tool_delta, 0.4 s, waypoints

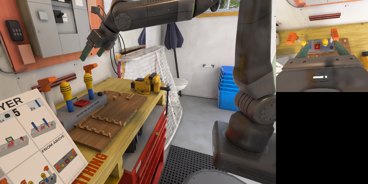R -194 90 607, -65 70 30, 41 -1 91, 90. Base. Camera 376, -1 39 92, 100 3 0

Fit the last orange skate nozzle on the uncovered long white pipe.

R499495493501500499500 B500500500
